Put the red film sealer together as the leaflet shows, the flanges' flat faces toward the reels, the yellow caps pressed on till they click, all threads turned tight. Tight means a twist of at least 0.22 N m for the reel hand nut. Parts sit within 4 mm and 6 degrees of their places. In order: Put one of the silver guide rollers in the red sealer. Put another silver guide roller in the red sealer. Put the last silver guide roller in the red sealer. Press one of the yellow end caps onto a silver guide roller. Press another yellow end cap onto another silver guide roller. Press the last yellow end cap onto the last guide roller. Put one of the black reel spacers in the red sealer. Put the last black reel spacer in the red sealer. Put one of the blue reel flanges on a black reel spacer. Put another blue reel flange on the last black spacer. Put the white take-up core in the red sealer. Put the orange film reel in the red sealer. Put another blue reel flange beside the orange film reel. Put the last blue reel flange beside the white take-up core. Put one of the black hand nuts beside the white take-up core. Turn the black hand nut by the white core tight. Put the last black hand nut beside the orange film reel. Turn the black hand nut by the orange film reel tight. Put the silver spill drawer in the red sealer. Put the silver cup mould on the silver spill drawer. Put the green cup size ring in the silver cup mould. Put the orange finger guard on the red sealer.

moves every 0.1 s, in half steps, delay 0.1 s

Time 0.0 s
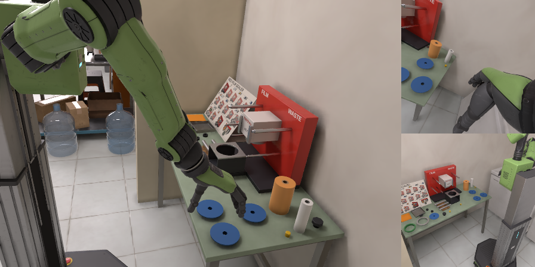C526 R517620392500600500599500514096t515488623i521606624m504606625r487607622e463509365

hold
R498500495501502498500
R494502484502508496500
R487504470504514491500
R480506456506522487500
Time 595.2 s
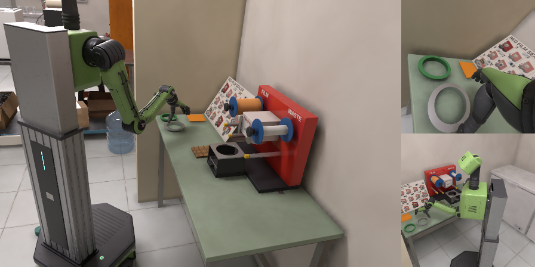C526 R479674648505600501558496581096t515471613i521623613m504623615r487624610e433648563

hold
hold
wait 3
R499502502
hold
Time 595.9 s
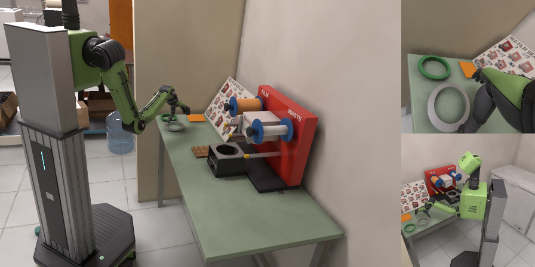C526 R479674647505600501558496581096t515470612i521623613m504623615r487624610e433648563

hold
hold
R487520509501498503500
R475540517502494505500
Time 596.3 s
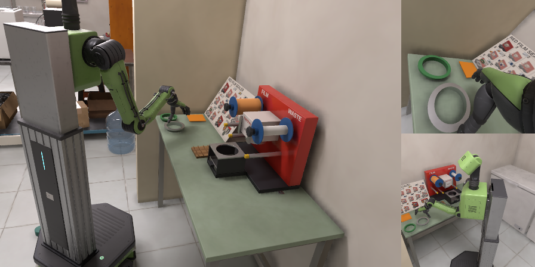C526 R478676648504600502557496582096t515470612i521623613m504623615r487624610e432648564

R476544515
R483540512501496503500
R490534507
R495530502
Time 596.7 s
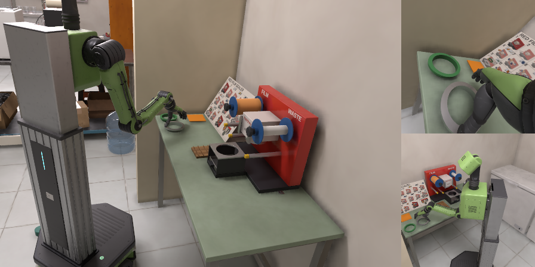C526 R475685651502600502555497584096t515470612i521623613m504623615r487624610e429648564

R497524501
R500518500
R500510500
hold
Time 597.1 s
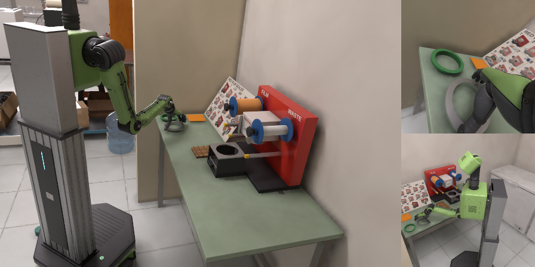C526 R474689651502600502555497584096t515470612i521623613m504623615r487624610e428649564

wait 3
R499498502
R499498502500500500500
hold
hold
Rt500504503i500495504m500495504r500496503
hold
Ri500495504m500494504r500496503
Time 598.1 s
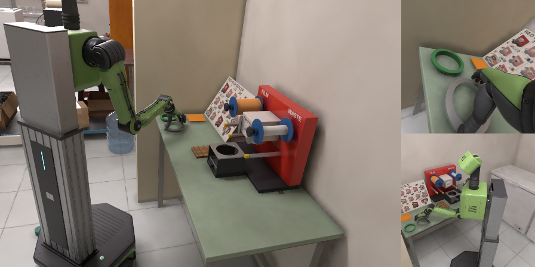C526 R474689651502600503555497584096t515473615i521619616m504620618r487621612e428648564

Rt500502501i500494504m500494504r500496503
Rt500502501i500494504m500494504r500496503
Rt500503502i500494504m500494503r500496503
Rt500503502i500498501m500499500r500495503
